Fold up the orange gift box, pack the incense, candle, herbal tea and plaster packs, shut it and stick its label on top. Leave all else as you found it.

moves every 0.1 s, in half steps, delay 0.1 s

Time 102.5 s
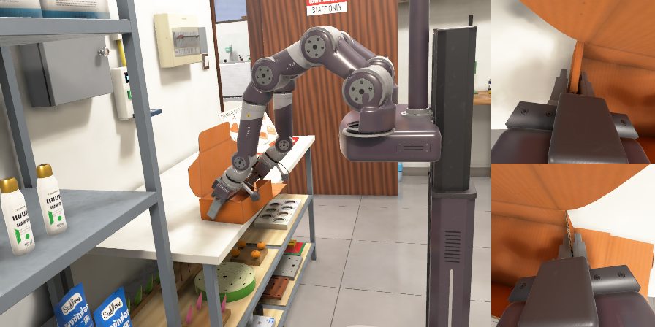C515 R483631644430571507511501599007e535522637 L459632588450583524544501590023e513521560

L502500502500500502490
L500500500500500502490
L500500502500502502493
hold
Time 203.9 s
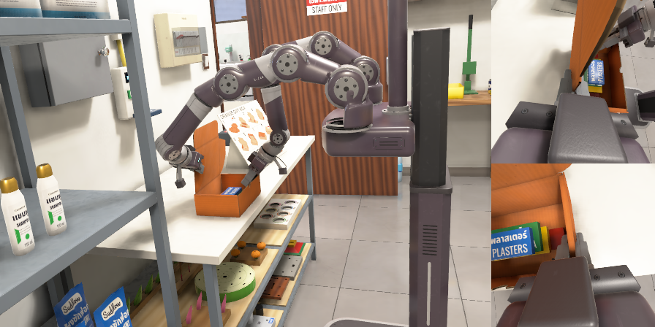C515 R485628651439577520532500595013e522514639 L450600614526555579593507465009e487524556

R502492498 L496494494502494502540
R506460498498494502500 L493496478500496502540
R510428500498490502500 L490500462500494500521
R506420510500486502500 L492498452496480496500
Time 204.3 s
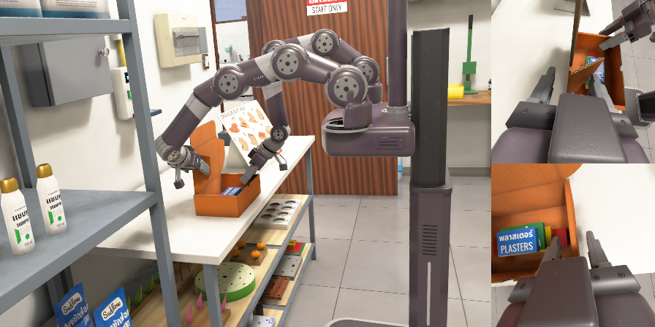C515 R485622650438577518529501596047e523511639 L448600610524555580594507467070e487523554

R501428528502484502460 L498494446490466494486
R493446558500484502460 L504492446488456495500
R484466583500486504471 L508492452488452491490e535440476
R480480595500486504500 L517498467499448484500e537462480
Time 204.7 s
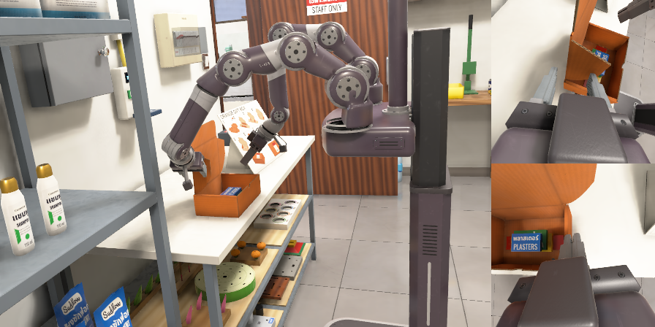C515 R484608659435576511518501598002e530497648 L448599599504559580600502494047e490514548

R478490593500484502500 L527504483513442479500
R463500570500478502500 L531508487515436477500
R448508540500472500500 L533510485509434478500
R437508519500466500500 L537514480501436480500
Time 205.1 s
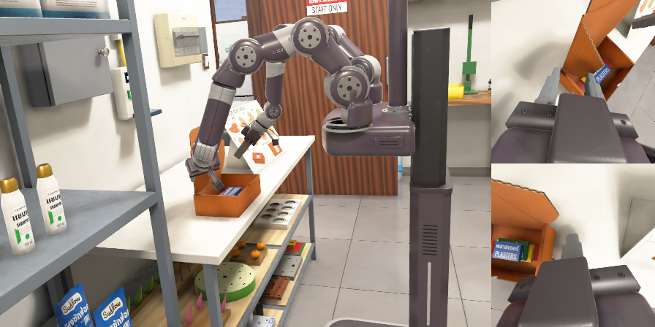C515 R476608676433574501503501600000e534498664 L453600594476556580591485538047e498507545

R434506505500462502500 L539516480493440482500
R446502496500466502500 L539518484487448487500
R460498490500472500500 L538520490481456489500
R478498491500484500500 L532518499478462493500
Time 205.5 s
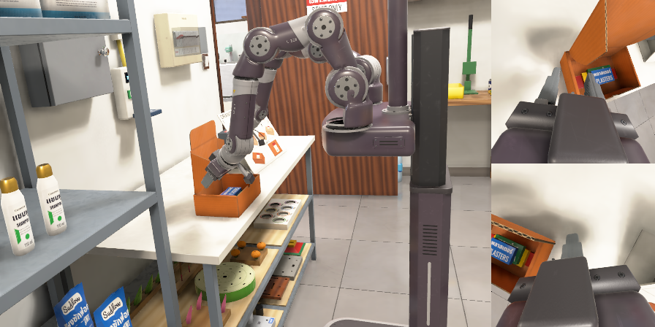C515 R463609678435574484477501597000e531505669 L462604590452564560564479574047e508502550

L526518509476468497500
L521520519476470499500
L515522527478474499500
L507526526482478499500
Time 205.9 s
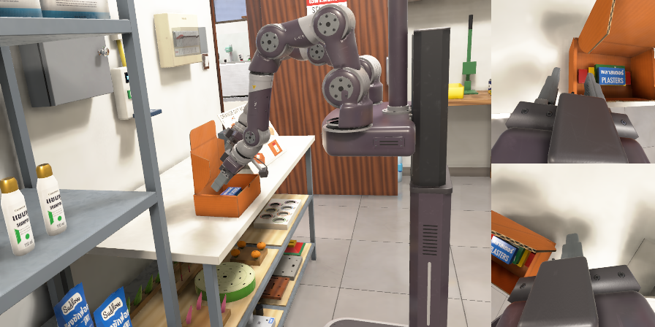C515 R462609677436575481472501596000e530507669 L466609592443574537546491589047e518500561

L499530518488480501500
L494530510494488500500
L490530506
L494536502
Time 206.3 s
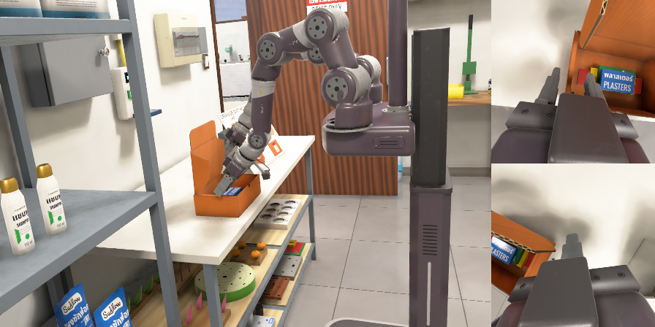C515 R461609677436574481473501596000e530507669 L467616596440577521533500594047e519505571

L500542500
L502544500
R502498498 L500538498500500500460
L500520498500500500460
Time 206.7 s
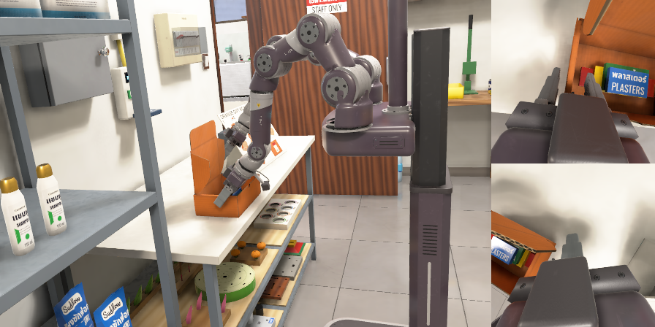C515 R461609677436574481473501596000e530507669 L466625597440577521533500594047e516514573

L502504498500500502460
L504498498500500500486
hold
hold
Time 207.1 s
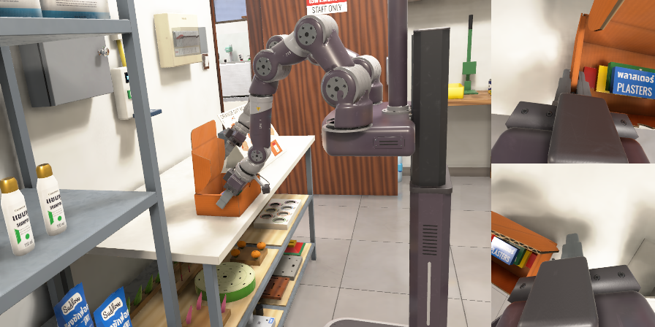C515 R462609677436574481472501596000e530507669 L466628597440577521533500594013e515516574

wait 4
R502498496 L500498498
hold
hold
hold
R513498483500504500500
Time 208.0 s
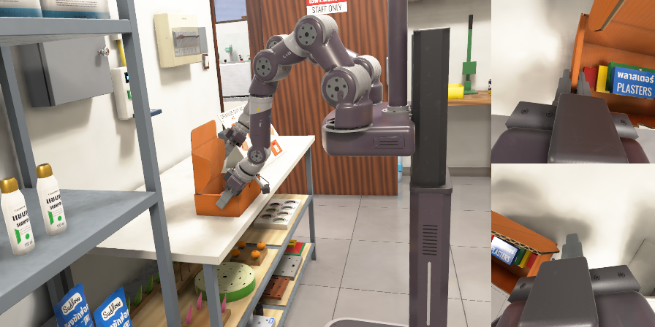C515 R461609677436574481472501596000e530507669 L465628597440577521533500594013e515516574

R527500469500508500500
R534498464500518502500
R534500462500526500500
R530502459500530498500 L502498500
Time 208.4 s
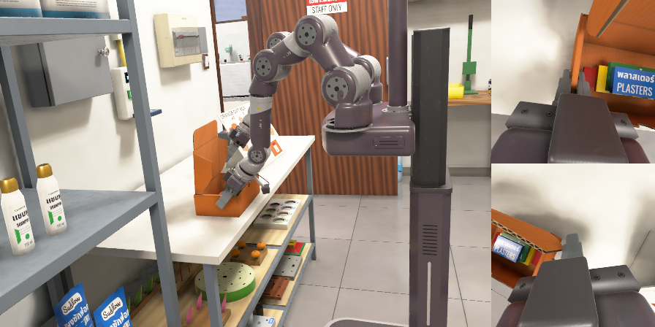C515 R466609672434574486480501598000e530504666 L465628596439577520531500595013e515516574

R524502455500530500500
R514502455502518500500
R506500458
R501500472
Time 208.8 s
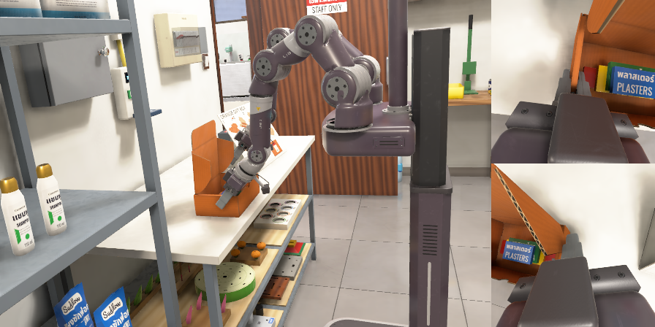C515 R472610664433574499499501600000e530501657 L465628596439577520532501595013e515516574

R499498488500498500500
hold
R502498500
R502496498500496502500
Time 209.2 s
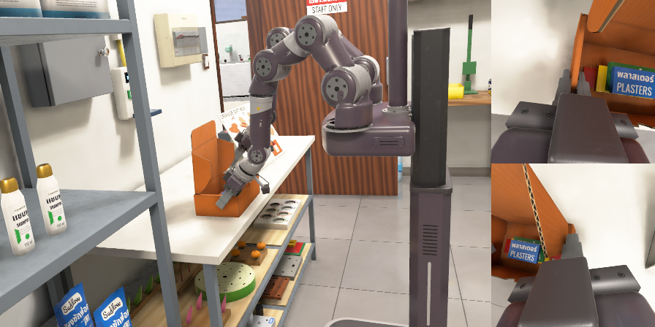C515 R472610660434575499499501600000e529501654 L465628596440577520532501595013e515516574

R506484490498472504500
R507472482498446508500
R507470484496434510500
R502474490495432512517 L500500500498500502500
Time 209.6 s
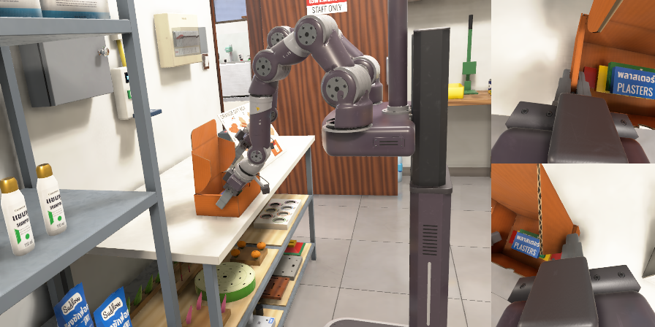C515 R472607658433572485478500598000e531499659 L466628597440577522533499594013e515516573

R492480494493432512500 L500500500
R484484497491432512526
R474484497489432513500
R468486491487434513530
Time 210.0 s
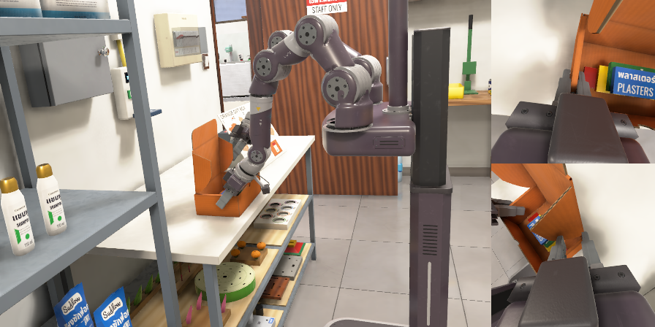C515 R470603657444565449433501574041e531505669 L466628597440577521533500594013e515516574

R469488479489440517500
R474492465493450520487
R480494457497470514500
R486496459498490506460
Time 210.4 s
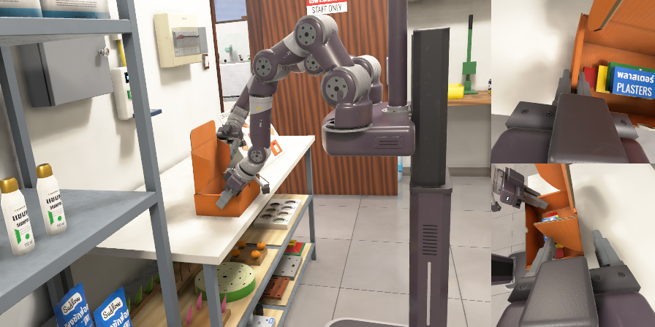C515 R464601655465556425409497541070e526522672 L465628597439577520532501595013e515516574

R491498474500500502460
R498498490500502502490
R500498496498502502483
hold
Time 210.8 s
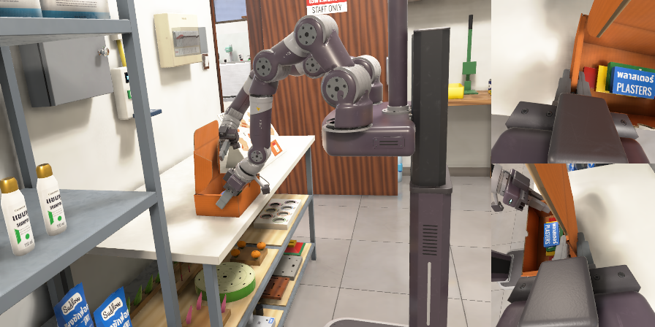C515 R461600648470554422405494532017e524523669 L465628597439577521533500595013e515516574

R502498498500500500500
hold
hold
hold
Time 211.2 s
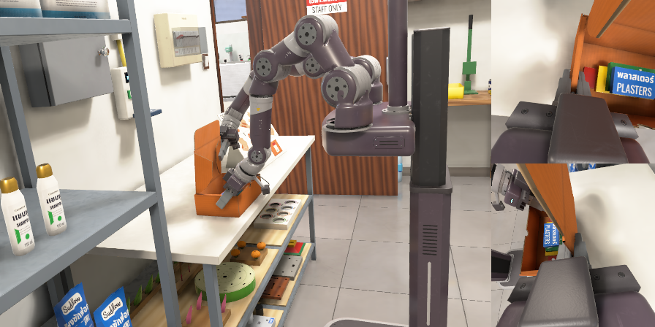C515 R462600648471554421405493531009e524523669 L466628597439577521534501594013e515516573

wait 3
R500498500500504500540
R502496504500504500540
R507496522500504500540
R516498537502506500525
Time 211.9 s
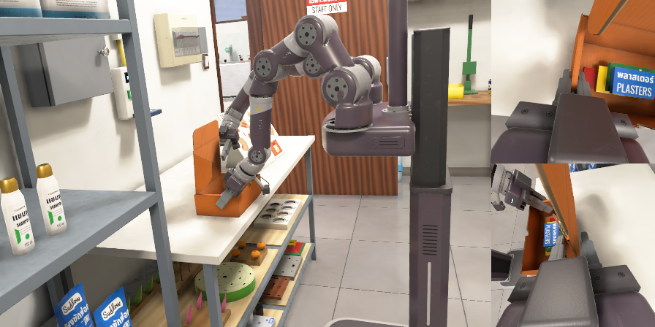C515 R462600649471554421405493531030e524523669 L465628597439577521534500594013e515516574

R524498543504520494500
R530496543504536490487
R536492538505544488500
R539486532507544486484
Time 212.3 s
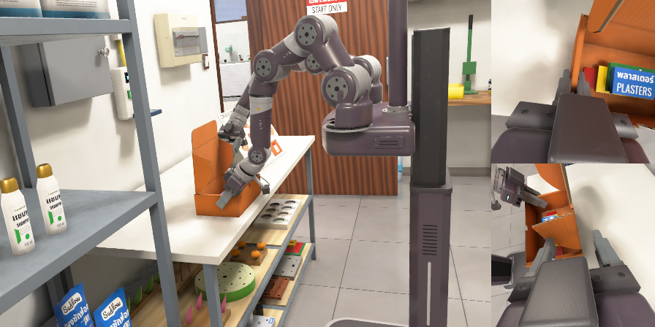C515 R466600658461556427411496545068e529517674 L465628597439577521533501594013e515516574

R540458510505526488500
R541428486506506492500
R543412476510494496500
R545408474514490497500
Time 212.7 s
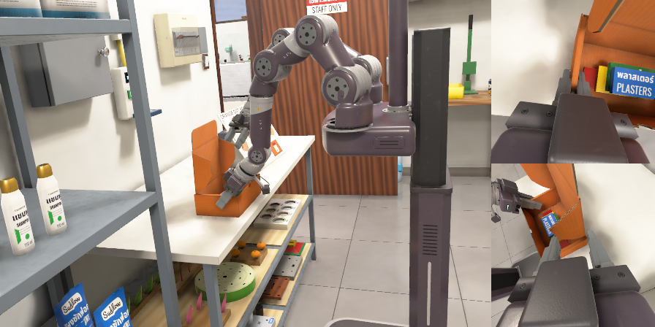C515 R475591661451563440423500563052e536498673 L465628597439577521533501594013e515516574

R541406472516488499500
R533410473518486501500
R509424472522480505500
R481440471524476507500
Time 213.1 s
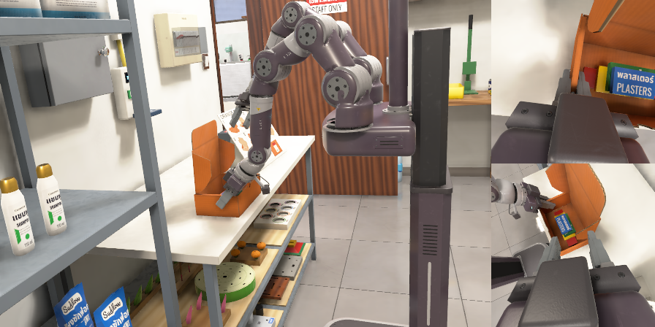C515 R484571656455570445419493558052e547478663 L465628597439577521533501594013e515517574

R447456470525474511500
R425472469525474515500
R429482473521480513500
R447488482515486511500
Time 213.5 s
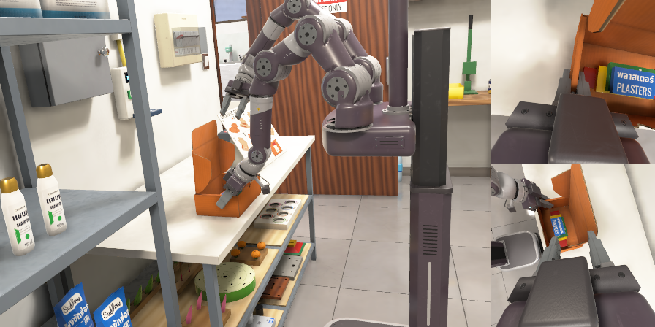C515 R474562650458576451411476539052e546473654 L465628597439577521533500594013e515516574

R472492491508492508500
hold
R500498498
hold
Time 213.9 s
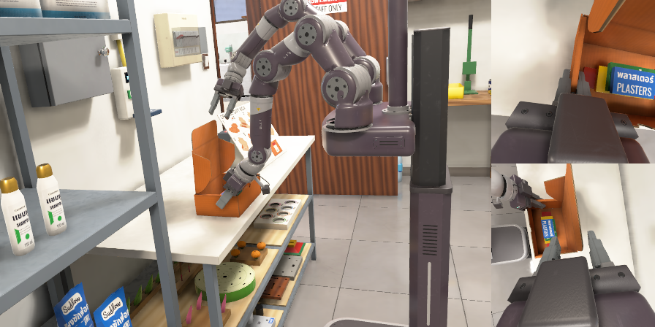C515 R467560648458578454410470531052e543475652 L465628597439576521533500594013e515516574

hold
hold
R492514490
R479532483500500500495
R477540479
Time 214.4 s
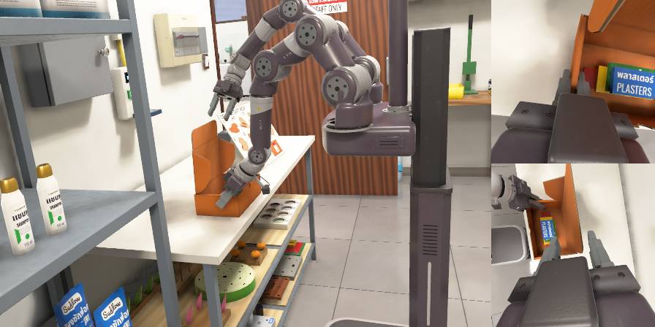C515 R465563646458578453410470531052e541476652 L465628597439576521533500594013e515517574

R483540475500502500495
R485536475
R489530478500500502460
R499516486500500502460
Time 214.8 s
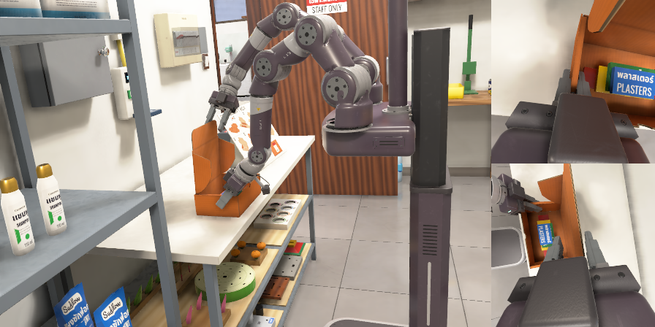C515 R461572641458578454410470532027e536481651 L465628597439576521533500594013e515516574

R510504492500500500488
hold
R504500496502500502500
R504502496505500514500
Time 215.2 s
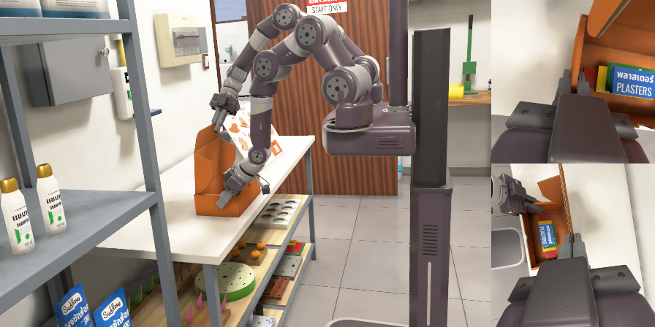C515 R462573640458578453410470531007e535482650 L465628597439576521533501595013e515517574

R506502494509500528500
R510504492514500539500
R512508491516500547500
R512510491516502551500
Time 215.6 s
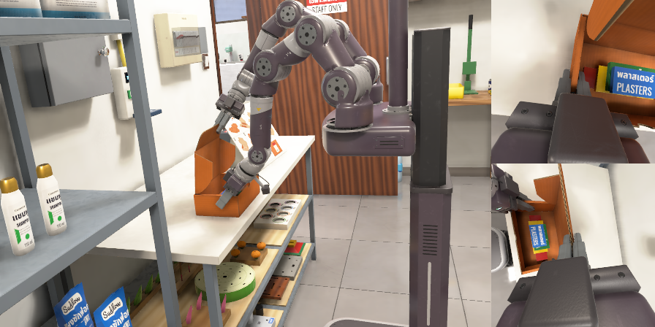C515 R464573639441570459419448528007e538480649 L465628596439576520532501595013e515517574

R510512494518502551500e502524498
R506514494518502551500e486536503
R504516494518502551500
R504516494518502551500
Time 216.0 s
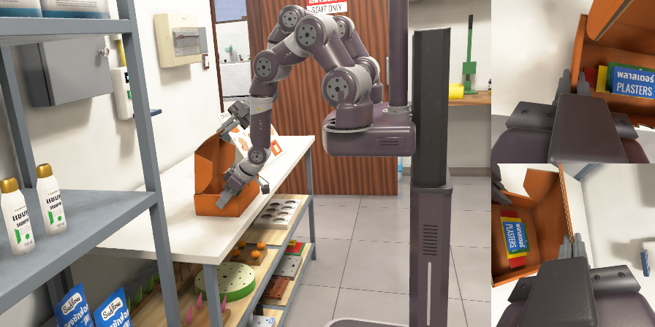C515 R466575639421550466442421520007e540484649 L465628596439577520532501595013e515517574

R504516494516502551500
R502516496516502551500
R502516496516502551500
R500516496516500551500
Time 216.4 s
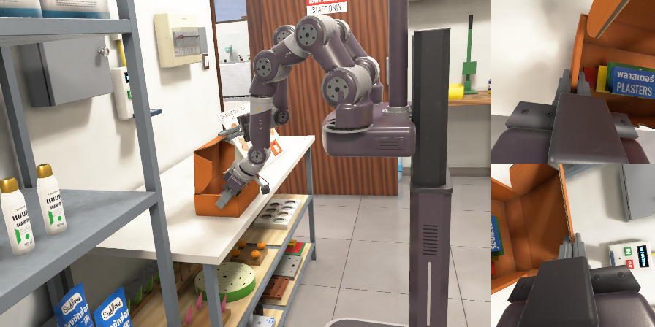C515 R467579638405516472481402507007e534499651 L465628596439577520532501595013e515517574

R500516496516500549500
R498516496516502549500
R498514496516502549500
R498512496514500541500
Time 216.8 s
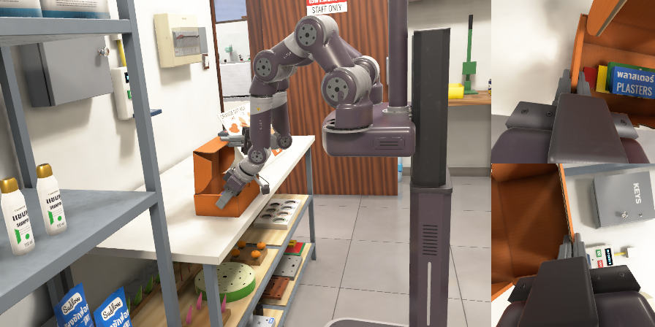C515 R467583639406483472519402493007e530522653 L465628596439577520532501595013e515517574

R500510496509500530500
R504502496500502504500
R506492494491502478500
R508486492486500461500
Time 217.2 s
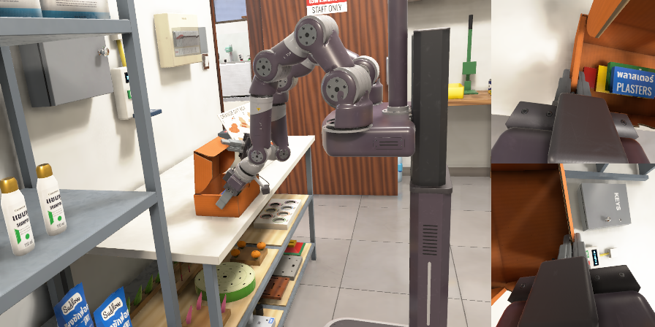C515 R467584639409471471534406489007e529533653 L465628596439577520532501595013e515516574

R510484492482500451500
R510482492480498447500
R508482492480498447500 L504498500500502500529
R506484492482498451500
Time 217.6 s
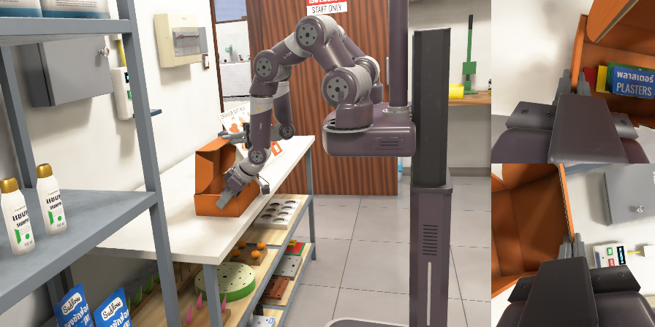C515 R469581638404506473493400503007e532513651 L465628596439576521532500595019e515517574

R506486496484500459500 L504488500
R508492496491500476500 L508460498
R510496496498500494500 L508432494500502500500
R512500495500500502500 L495424480500510502500
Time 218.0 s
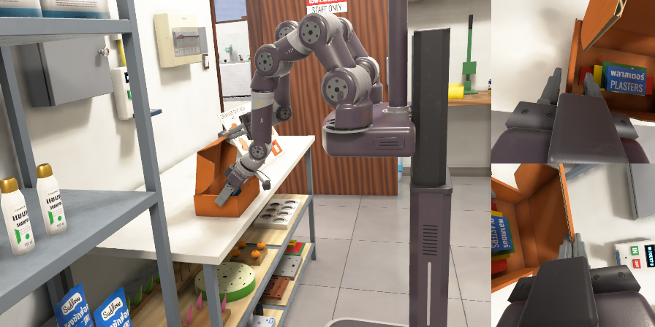C515 R470579637408527471469405511007e536496650 L467622596439576521533500594042e516513573

R512500495500500504500 L477426467502518504500
R514502493500500506500 L460436456502526506500
R520506491502500508500 L450446454504534506500
R530512489503500512500 L447452470512536499500
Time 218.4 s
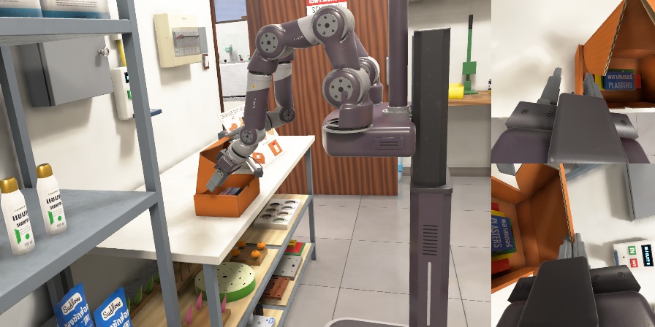C515 R473579636407523472473404510007e536497650 L461608589442574532548500587042e518500562

R539522482507496516500 L448454492518538493514
R543530480511494518500 L447454514523540487500
R547540476513492513500 L447454526525538481531
R545544476515490513500 L455458526525532481500
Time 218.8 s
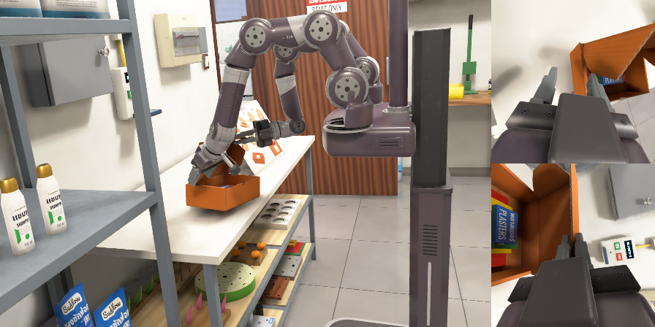C515 R480583634403508475490401508008e534508650 L450599589461572557571485568071e506496551

R537538484513494519500 L475474517519526483500
R537540486509496522500 L486484511510516492500
R536542488507496520500
R526534493505498516500 L500496504502500500500
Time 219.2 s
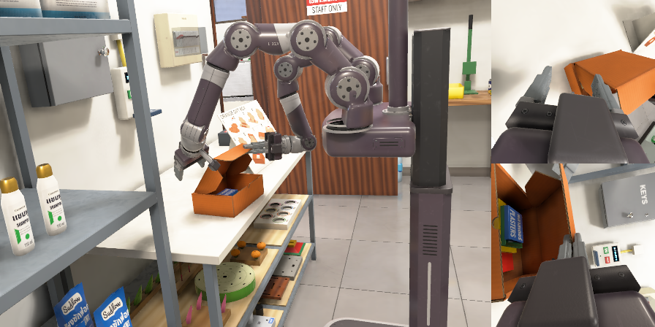C515 R488591630404494473507400498007e533525650 L444594592478569569579471554075e496497547

R518524495503500512500 L502498502
R510512498
hold
hold
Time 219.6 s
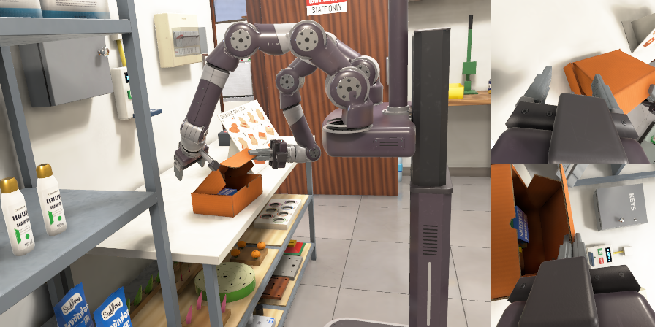C515 R491595629405488472514401494007e534535651 L445594592478568570579470554075e496497547

hold
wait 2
L502498504
hold
hold
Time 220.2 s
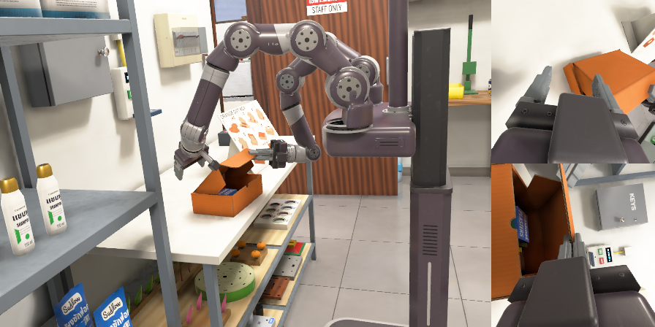C515 R491595629405488472514401494007e534535651 L445594592478568570579470554075e496497547

hold
L505506516502506496500
L508514536506514490504
L510522554507520484500
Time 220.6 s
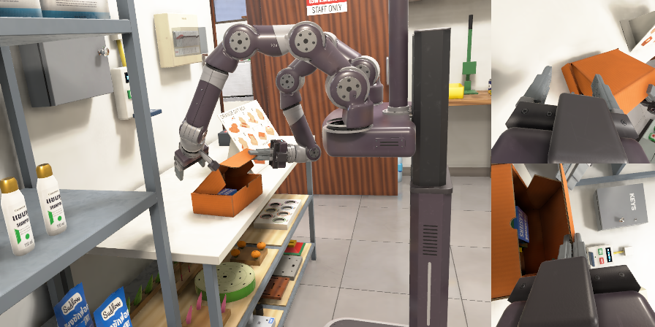C515 R491595629405488472514401494007e534535651 L445595595482568571580468551078e495498548

L515528565509526482504
L515528567511528479500
L515528567511528479504
L517528567511528479500
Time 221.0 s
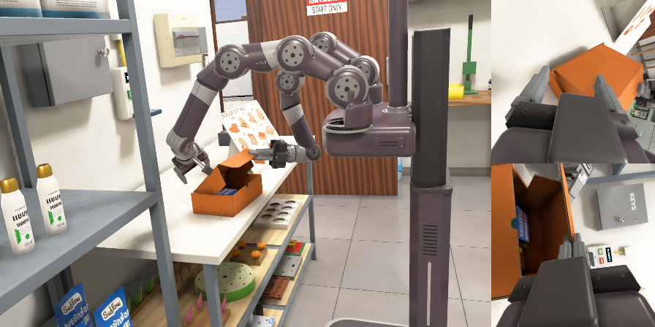C515 R491595629405488472514401494007e534535651 L447600607504564576582454534083e488510554

R502500502498500500533 L517528567511526479505
R506502502 L517528563509524482500
R512500501498498500500 L520528555509520486500
R532500495502486504500 L526524535506512492500
